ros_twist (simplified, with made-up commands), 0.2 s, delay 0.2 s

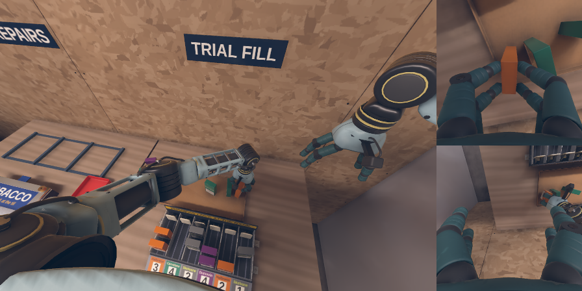R 442 -182 442, 0 0 -100, 0 100 0, 112, tips 19 -66 131, 19 66 131, -19 66 131, -19 -66 131. L 505 28 97, 0 0 -100, 24 97 0, 17, tips 19 17 130, 19 -17 130, -19 -17 130, -19 17 130. Base. Head 17 49. Camera 130 22 785, 63 20 -75, 30 -95 0

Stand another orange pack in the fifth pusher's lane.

right_twist: {linear: {x: 0.000, y: 0.000, z: 0.000}, angular: {x: 0.00, y: 0.00, z: 0.00}}
right_gripper: {position: 0.112}
right_thumb: {thumb_x: 0.000, thumb_y: 0.000, thumb_z: 0.000}
right_index: {index_x: 0.000, index_y: 0.000, index_z: 0.000}
right_middle: {middle_x: 0.000, middle_y: 0.000, middle_z: 0.000}
right_ring: {ring_x: 0.000, ring_y: 0.000, ring_z: 0.000}
left_twist: {linear: {x: -0.016, y: 0.002, z: 0.207}, angular: {x: -0.01, y: 0.01, z: -0.11}}
left_gripper: {position: 0.002}
left_thumb: {thumb_x: 0.000, thumb_y: 0.000, thumb_z: 0.000}
left_index: {index_x: 0.000, index_y: 0.000, index_z: 0.000}
left_middle: {middle_x: 0.000, middle_y: 0.000, middle_z: 0.000}
left_ring: {ring_x: 0.000, ring_y: 0.000, ring_z: 0.000}
cmd_vel: {linear: {x: 0.000, y: 0.000}, angular: {z: 0.00}}
head: {pan: 0.00, tilt: 0.00}
